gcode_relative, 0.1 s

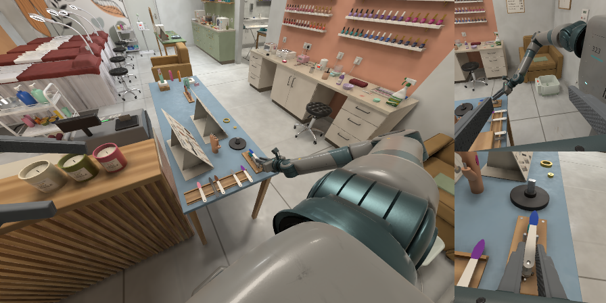R 487 -576 70, 78 -15 -60, -19 -98 0, 18. L 399 76 576, -31 -88 -35, -95 29 10, 128. Base. Camera 118 -50 780, 55 -42 -72, -60 -80 0

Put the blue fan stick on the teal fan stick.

T1 G91 G1 X0.5 Y-0.6 Z-4.1 A0.0 B0.0 C0.0 S12.4
